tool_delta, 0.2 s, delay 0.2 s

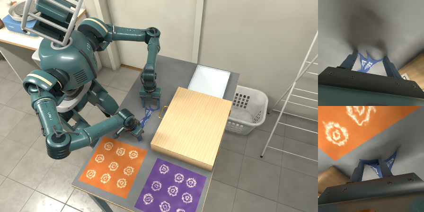R -168 1077 637, 10 99 12, -78 0 63, 43. L -96 1077 828, -2 98 -17, 99 -1 -17, 73. Base. Camera 1091, -4 79 61, 100 5 0

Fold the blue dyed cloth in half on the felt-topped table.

R508502520499500500500 L505500522501501500501 B500500500
